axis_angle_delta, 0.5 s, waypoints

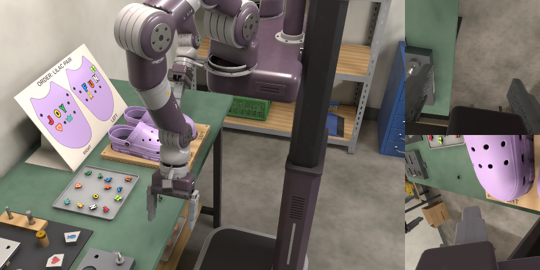R 287 12 186, -3 71 -71, 3 -71 -71, 0. L 137 439 131, -2 30 -95, -100 -2 1, 94. Base. Camera -174 1099 903, 26 -77 -58, -95 -31 -1

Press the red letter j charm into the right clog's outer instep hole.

right position: 0.0 0.0 0.0
left position: 2.8 -3.8 -0.3; rotation: 0.63 -0.64 -0.43 5.7
base: 0.0 0.0 0.0
